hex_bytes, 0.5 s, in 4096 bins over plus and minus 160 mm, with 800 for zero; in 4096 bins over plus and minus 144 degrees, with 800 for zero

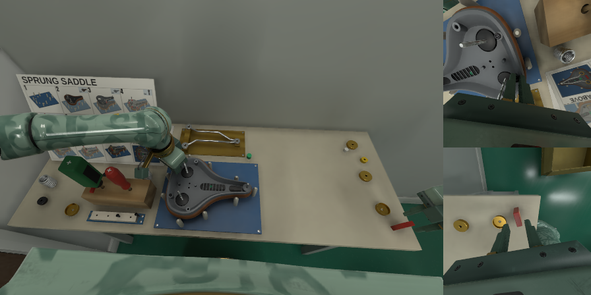R 529 549 126, 0 100 0, 17 0 -98, 32. L -145 535 280, 6 100 2, -79 3 61, 8. Base. Camera 616, 0 83 56, 100 0 0

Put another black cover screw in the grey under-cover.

800800800800800800B5C7FE7F97AA7FF8017F9CA8800800800
